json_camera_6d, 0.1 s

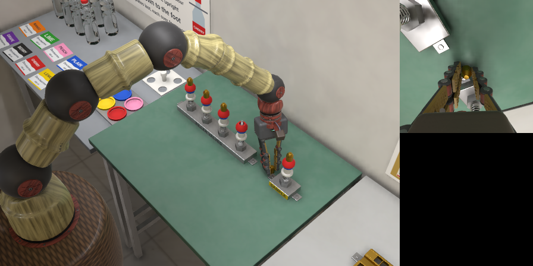R 228 103 1516, 10 83 54, 96 -22 16, 19. Base. Camera 1203, -3 -69 -73
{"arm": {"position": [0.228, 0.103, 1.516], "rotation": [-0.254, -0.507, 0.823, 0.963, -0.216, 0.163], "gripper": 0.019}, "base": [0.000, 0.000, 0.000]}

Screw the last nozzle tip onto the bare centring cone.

{"arm": {"position": [0.227, 0.096, 1.510], "rotation": [-0.279, -0.512, 0.813, 0.955, -0.236, 0.179], "gripper": 0.000}, "base": [0.000, 0.000, 0.000]}
